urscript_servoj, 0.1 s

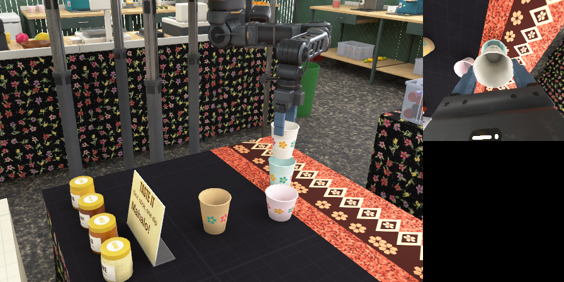R joints 18 94 89 87 86 91 92, 620 -519 213, 0 0 -100, 30 95 0, 75. Torso joints 258. Camera 697 -1639 658, -24 88 -41, 96 27 1
servoj([0.3188, 1.6484, 1.5594, 1.5140, 1.4930, 1.5860, 1.6108])
rq_move(52)
set_torso([0.258])

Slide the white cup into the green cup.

servoj([0.3180, 1.6440, 1.5635, 1.5162, 1.4980, 1.5810, 1.6093])
rq_move(54)
